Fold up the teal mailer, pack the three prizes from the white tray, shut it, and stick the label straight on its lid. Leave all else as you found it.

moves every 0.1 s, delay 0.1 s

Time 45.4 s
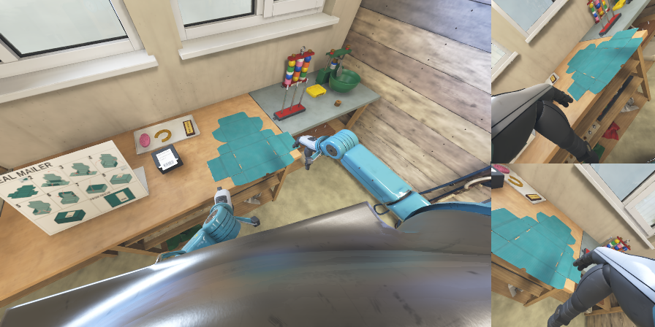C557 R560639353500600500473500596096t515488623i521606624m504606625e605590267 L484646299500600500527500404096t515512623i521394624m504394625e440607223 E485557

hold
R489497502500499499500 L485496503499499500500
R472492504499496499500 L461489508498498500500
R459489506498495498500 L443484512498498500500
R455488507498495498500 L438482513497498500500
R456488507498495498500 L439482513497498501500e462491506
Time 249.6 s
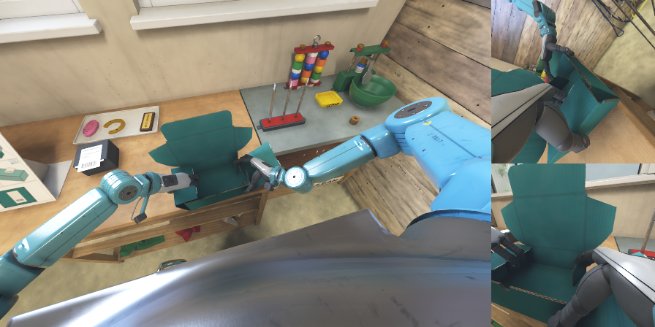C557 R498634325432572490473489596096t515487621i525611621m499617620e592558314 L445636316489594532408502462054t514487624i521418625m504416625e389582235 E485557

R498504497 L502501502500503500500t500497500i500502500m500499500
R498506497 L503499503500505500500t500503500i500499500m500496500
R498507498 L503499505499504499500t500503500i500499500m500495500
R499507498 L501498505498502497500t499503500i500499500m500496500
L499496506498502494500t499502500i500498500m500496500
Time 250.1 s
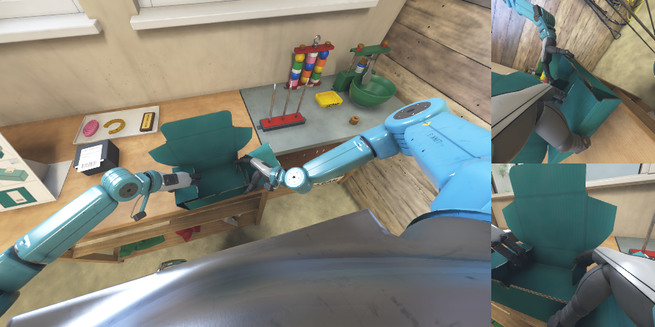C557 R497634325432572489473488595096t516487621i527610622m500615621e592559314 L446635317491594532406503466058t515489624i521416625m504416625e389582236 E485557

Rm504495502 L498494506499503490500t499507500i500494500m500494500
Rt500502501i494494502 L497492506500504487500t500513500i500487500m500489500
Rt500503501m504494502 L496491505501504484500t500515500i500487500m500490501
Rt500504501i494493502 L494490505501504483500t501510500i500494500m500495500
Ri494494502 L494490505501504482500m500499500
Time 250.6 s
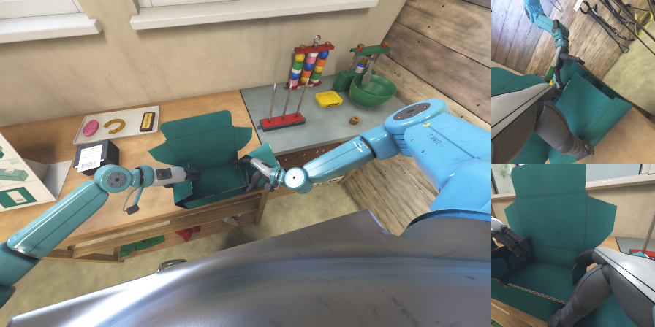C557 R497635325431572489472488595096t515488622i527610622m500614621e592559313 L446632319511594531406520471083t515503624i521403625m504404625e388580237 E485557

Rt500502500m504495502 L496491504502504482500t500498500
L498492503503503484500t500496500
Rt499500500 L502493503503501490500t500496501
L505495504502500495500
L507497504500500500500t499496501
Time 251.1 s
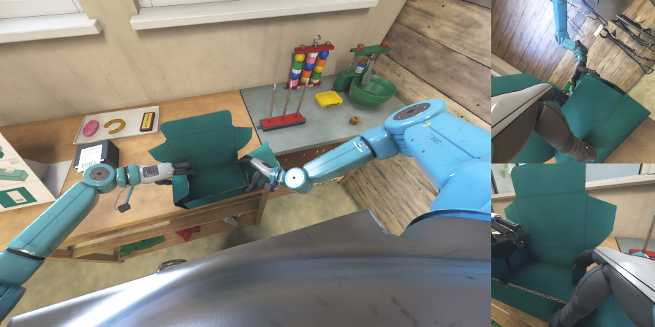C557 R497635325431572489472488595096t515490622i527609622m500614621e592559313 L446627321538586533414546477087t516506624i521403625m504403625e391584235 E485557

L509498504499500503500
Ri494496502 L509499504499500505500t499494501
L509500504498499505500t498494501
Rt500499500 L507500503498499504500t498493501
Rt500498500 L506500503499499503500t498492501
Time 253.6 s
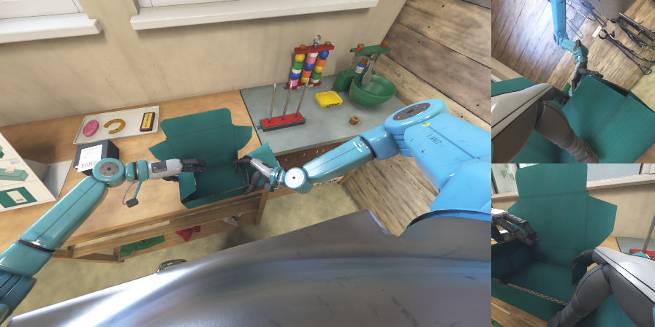C557 R497635325432572489472488595096t515485621i528611622m500613621e592559313 L452625323537587532413544479096t514513623i522394624m504394625e392584239 E485557

Rt500507503i493493503m504494502
Rt500511504i493490504m504493503 Lt501496501
R499504498t500508502i493491503
R499503498t500503501i494493502m504495502
R499502498t500498499i494496501m504496501
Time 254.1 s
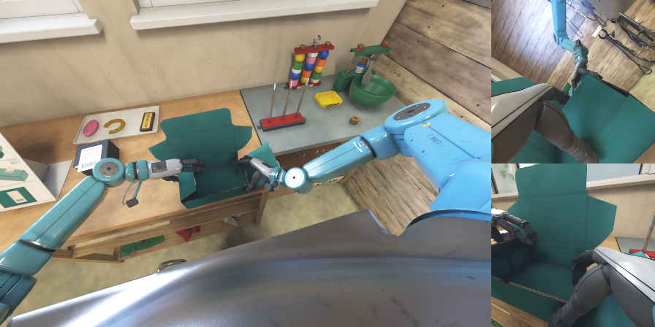C557 R497635325432572489472488595096t515492623i528608623m500612622e592559313 L451625324537587532413544479096t515513623i522394624m504394625e392584239 E485557

R499501498t500496499i494498500m504497501
Rt501496499i494499500m504498501
R499501498t501496499
Ri494500500
Rt500498499
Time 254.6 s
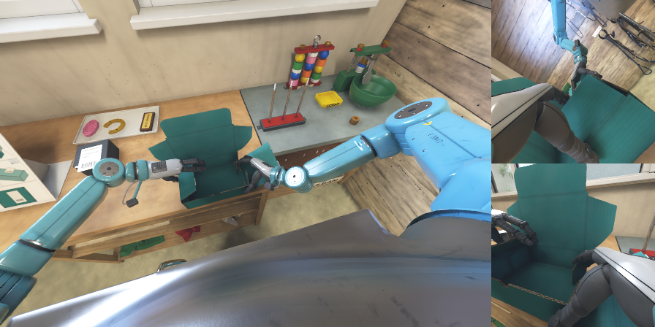C557 R498634325432572488472489595096t515487622i527608623m499612622e593558314 L452625323537587532413544479096t515513623i522394624m504394625e392584239 E485557

Rm505498501
Rt500499500
Lt500496501
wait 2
Rt501500500 Lt501495501
Rm505498501
hold
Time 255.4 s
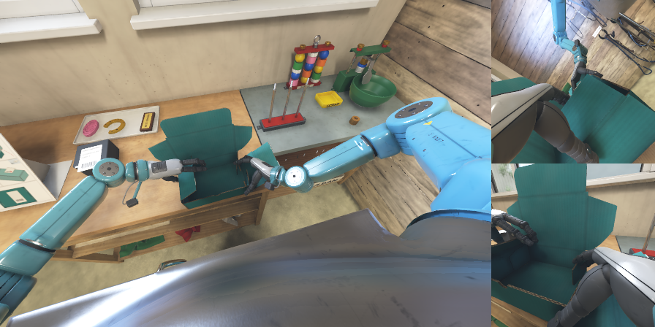C557 R498634325432572488472489595096t514484621i527609622m499612622e593558314 L452625323537587532413544479096t515512623i522394624m504394625e392584239 E485557

Lt500496500
hold
Lt500497500
Lt500496501
hold
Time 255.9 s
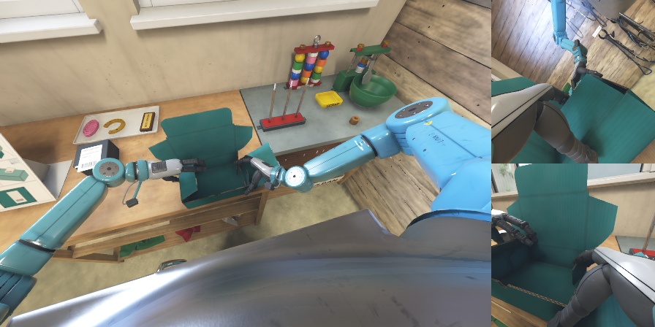C557 R498634325432572488472489595096t515484621i527609622m499612622e593558314 L452625323537587532413544479096t515510622i522394624m504394625e392584239 E485557

hold
Lt501496501
hold
hold
Ri494499500
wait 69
R498503499 L500500504492500497500
L499500507485500495500
R498504499 L498500509482500494500t500496501
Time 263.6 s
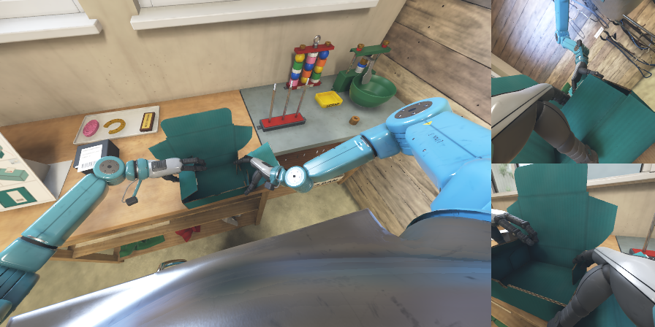C557 R498634325432572488472489595096t515484621i527609622m499613622e592558314 L451625324539588526414545476096t516510622i522394624m504394625e393584241 E485557

R499505499 L499500509482500494500
L499500508484500495500
L499501506487500496500
L500501504490500497500
L501501503493500498500
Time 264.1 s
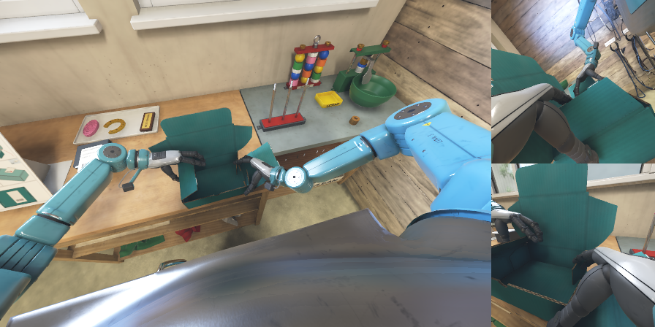C557 R498635325432572489472488595096t515484621i527609622m500613622e592559314 L451626326547588501418544464096t515511622i522394624m504394625e397582251 E485557

L501500503e501496507
Le499497504
hold
hold
Lt501496501
hold
hold
Lt502496501
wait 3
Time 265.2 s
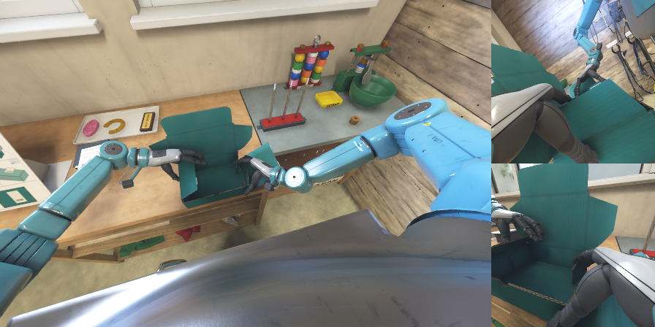C557 R498635325432572489472488595096t515484621i527610622m500613622e592559314 L451626327548588498418543462096t515511622i522394624m504394625e397581254 E485557

hold
hold
hold
hold
hold
hold
hold
hold
hold
hold
Lt502496501
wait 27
Lt501496501
hold
hold
hold
hold
hold
hold
hold
hold
hold
hold
hold
hold
hold
hold
hold
hold
hold
hold
hold
hold
L498498498508500493500t501493502i500501500m500502500
R499504500t500504501i494496501m504496501 L494495495517499487500t500492502i500505501m500506500
Rt500511503i494492503m504494502 L491495492522498484500t499492502i500505501
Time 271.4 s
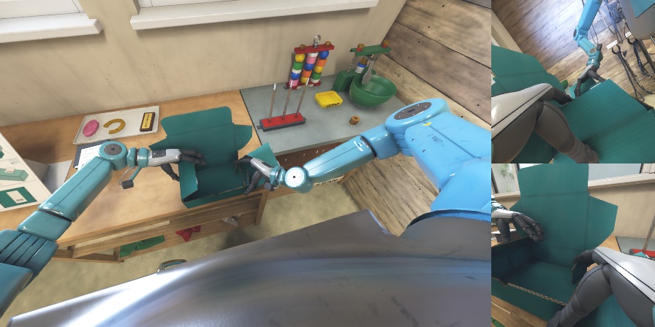C557 R498635325432572489472488595096t515484621i527610622m500613622e592559313 L450625327550586501420547464096t516511622i522395624m504394625e397582252 E485557

R499504501t500517504i494488504m504492502 L491496491522498484500t499494502i500503500m500506500
Rt500520504i494486504m504491503 L492498491520499486500t499495501i500499499m500506500
L493500492518500488500t499496501i500497498m500506500
Rt500512502i494489503m504491503 L494502495513500492500t500497500i500496498m500506500
Rt500506502i494495502m504493503 L497503497508500496500i500496498m500505500
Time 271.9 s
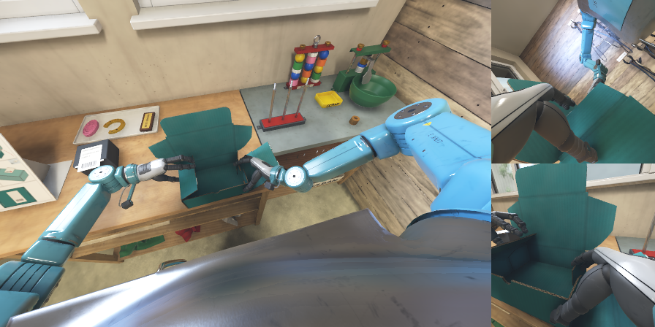C557 R498635325432572489472488595094t515496624i527601625m500609623e592558314 L447622323570565530436575485087t515507624i521405627m504403625e400590241 E485557

Rt500501501i494498501m504495502 L498503499504500500500i500492498m500505500
Rt500498500i495500500m504497501 L498503499503501501500t500499501i500491498m500505501
Rt500497499i494501500m504498501 L497503500m500505500
Rt500496499i494501499m504499501 L498503500502500501500m500505500
Rt500501501i494497501m504494502 L499503500502499502500m500505500
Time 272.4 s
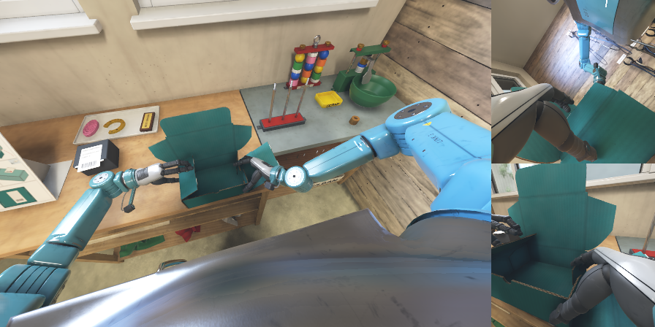C557 R498635325432572489472489595096t515494624i527602626m500607624e592558314 L446623322571561535438578492085t515506624i521399626m504411626e402591241 E485557

Rt500501501 L499504499501499505500m500505500
Ri494498501m504494502 L501504501499498510500t500501500m500505500
Rt500502500 L503505502497497516500m500505500e484491491
Rm504496501 L505507502495496523500m500505500
Rt500501500 L505508503493495528500m500505500
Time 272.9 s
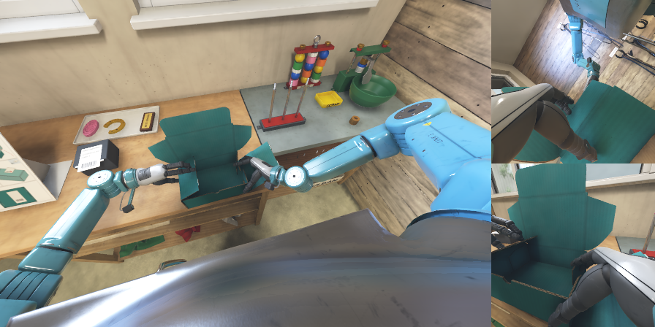C557 R497634325432572489472488595096t515491624i527601626m500606624e592558314 L446626322561570537427568490083t515506625i521398626m504418625e398590238 E485557

L505509504493493529500t500501500m500505500
L505510504495493529500m500505500
L503512503497493526500m500501500
L501513503499494523500t500493502i500502501m500501500
L500513502501495519500
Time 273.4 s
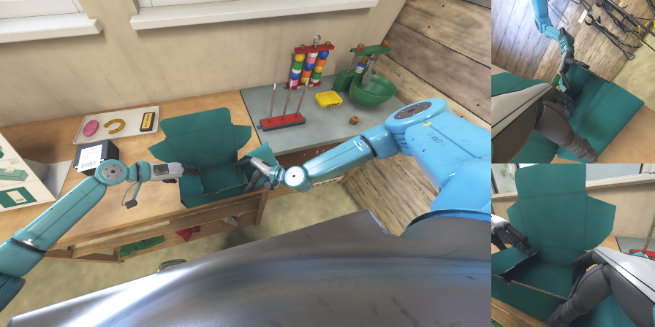C557 R497634326432572489472488595096t515491624i527601626m500606624e592558314 L446631324515593533406523476081t515507624i521398625m504424625e389581240 E485557

L499512502502495516500
L498511502503495514500
L497510502504496512500
L496508501505497509500
L496506501505498507500
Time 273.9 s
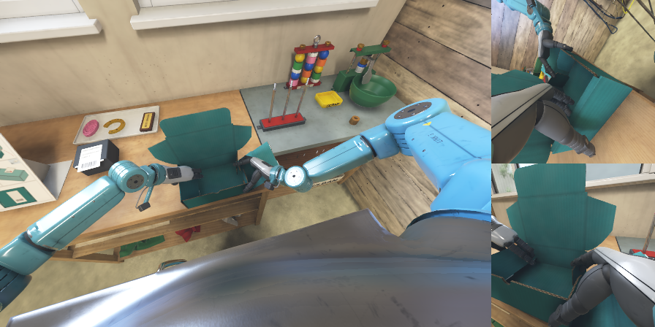C557 R497634326432572489472488595096t515491624i527601626m500606624e592558314 L445637325485592537405497468073t515500626i521400626m504424625e391581242 E485557

L496504501505499505500
L496503500505500502500
L495503499504500499500
L494502499503501498500
L495502499503502497500
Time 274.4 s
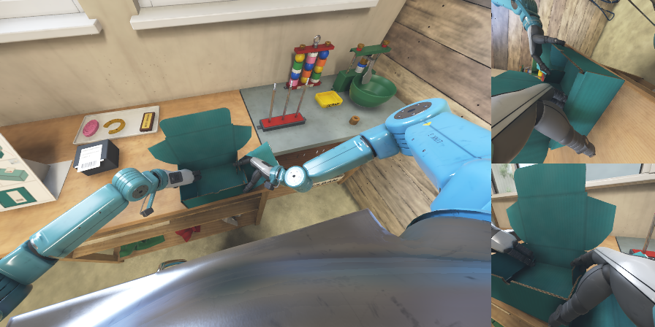C557 R497634326432572489472488595096t515491624i527601626m500606624e592558314 L443639325479587545406495466073t515500626i521400626m504423626e391583239 E485557

L496501499504502497500t500499500i500501500m500502499
L497501500503502497500
hold
L499500501500501499500m500503499
hold
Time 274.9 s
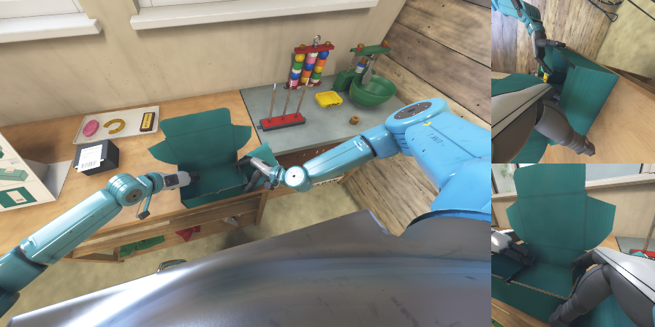C557 R497634326432572489472488595096t515491624i527601626m500606624e592558314 L442639324484585550405501469072t515499626i521401626m504422625e389581236 E485557

hold
Lm500503500
hold
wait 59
L501501501500499501500
L502501502500498501500
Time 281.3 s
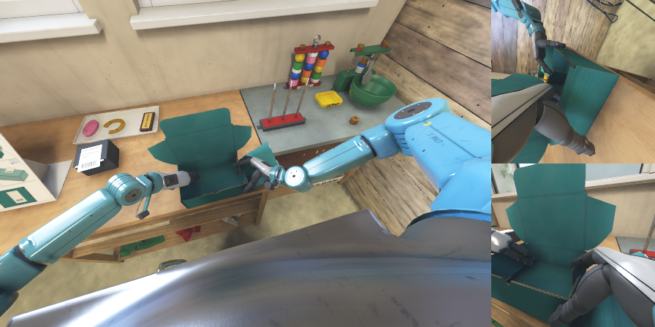C557 R497634326432572489472488595096t515491624i527601626m500606624e592558314 L442639324485585550405501469072t515499626i521401626m504422625e389581236 E485557

L503501502499498502500
L502501501499498502500
L501501501499499502500t500499500
L500502500499499502500
hold
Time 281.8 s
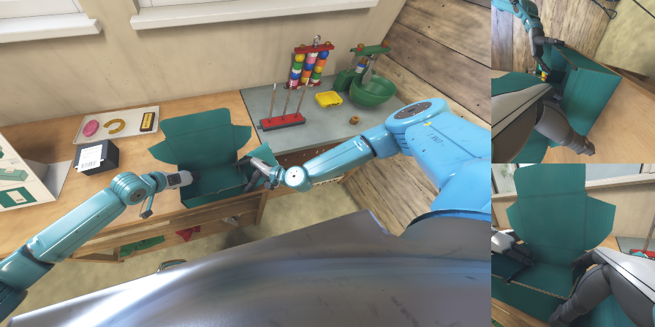C557 R497634326432572489472488595096t515491624i527601626m500606624e592558314 L443639325480585548406497467070t515499626i521401626m504424625e390583237 E485557

Li500501501
L499501500
L498501500
L498501500500500499500
L498501500500501499500m500502500
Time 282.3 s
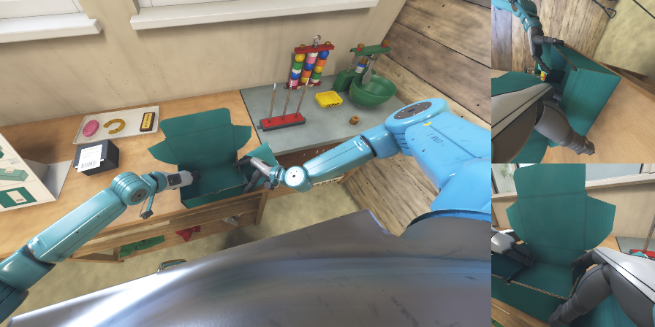C557 R497634326432572489472488595096t515491624i527601626m500606624e592558314 L442639325480585548406497466070t516498626i521402627m504424625e391583237 E485557

L497501500500501499500
L498501500501501499500
L498500500501501499500
L498500500
L498500501500500499500
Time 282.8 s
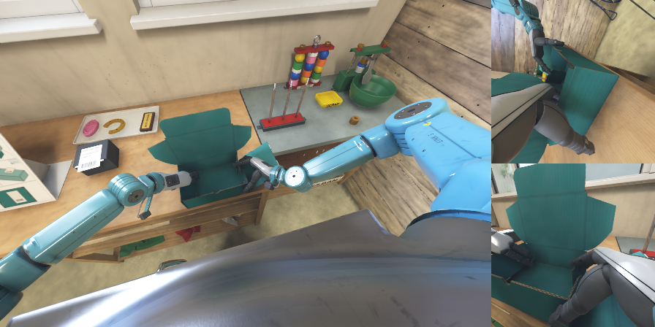C557 R497634326432572489472488595096t515491624i527601626m500606624e592558314 L442639324482585549405499468070t516498626i521402627m504423626e389582236 E485557

L498501501500500499500
L498501500500501499500
L499500500500501499500
hold
L499500501
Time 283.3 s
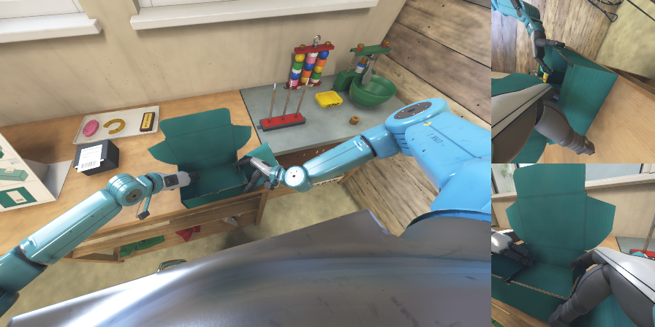C557 R497634326432572489472488595096t515491624i527601626m500606624e592558314 L441639324484585550405501469070t516498626i521402627m504423626e389581236 E485557

hold
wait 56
L496497499m500501500
L494494498t500503499m500492500
Lt500505498i500500499m500484500
Lt500506498m500482499
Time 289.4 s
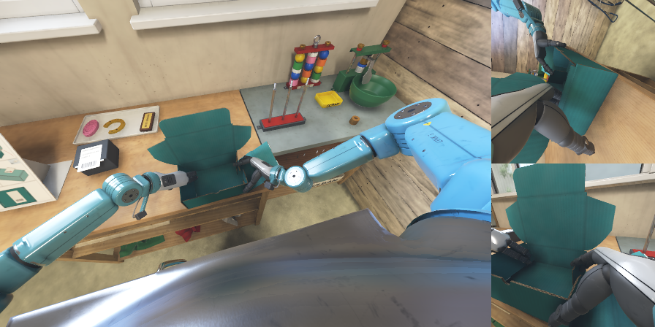C557 R497634326432572489472488595096t515491624i527601626m500605624e592558314 L440638324484585550405501469074t516499626i521402627m504418626e388580236 E485557

Lm500484499
hold
Lt500501500m500497500
Lm500501500
hold
L499501500
Li501500499m500501500
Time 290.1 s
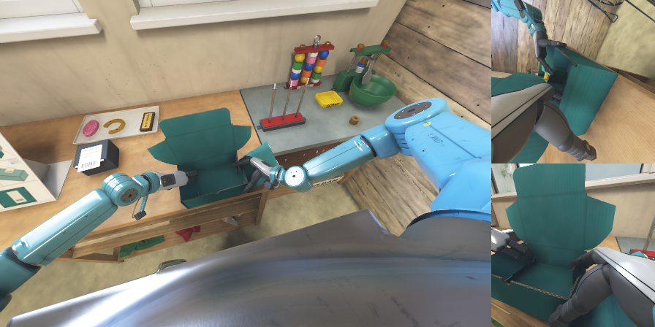C557 R497634326432572489472488595096t515491624i527601626m500605624e592558314 L440638324484585550405501469088t515505624i521402626m504401625e387580236 E485557

hold
L500500500
L500500500
Li500501501
hold
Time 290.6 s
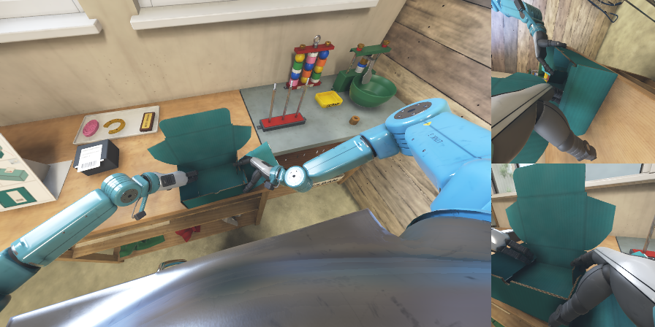C557 R497634326432572489472488595096t515491624i527601626m500605624e592558314 L440638324484585550405501469087t515505624i521401624m504402625e387580235 E485557

L500501501500499500500t500495500i500504501m500505500
L501501501500499501500i500502500
L502501501500499502500t500495500i500501500m500505500
L503501501499499502500t500495500m500505500
L503502502499499502500t500495500m500505500
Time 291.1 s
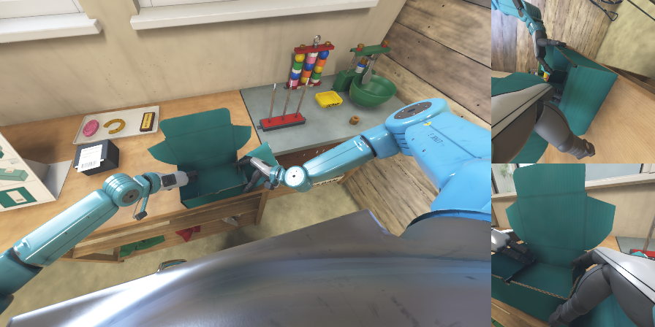C557 R497634326432572489472488595096t515491624i527601626m500605624e592558314 L440638324483585549405500468080t516500624i521403625m504407625e388581235 E485557

L502502502499499502500t500495500m500505500
L502502501t500495500m500505500
L502502501500499501500t500495500m500499500
Lt500496500
Lt500496500
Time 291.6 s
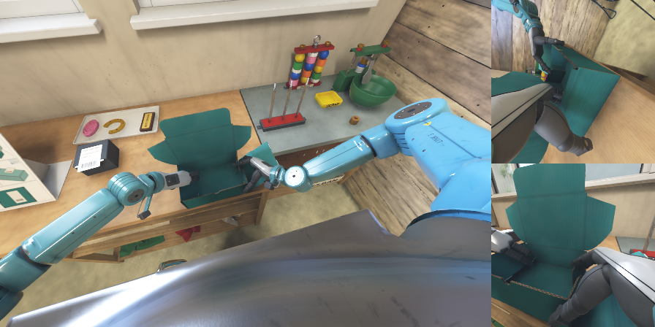C557 R497634326432572489472488595096t515491624i527601626m500606624e592558314 L441639324480585548406497466070t516493624i521403625m504412625e390582236 E485557

L500502501t500496500
Lt500496500
Lt500496500
L501501500
Lt499497500
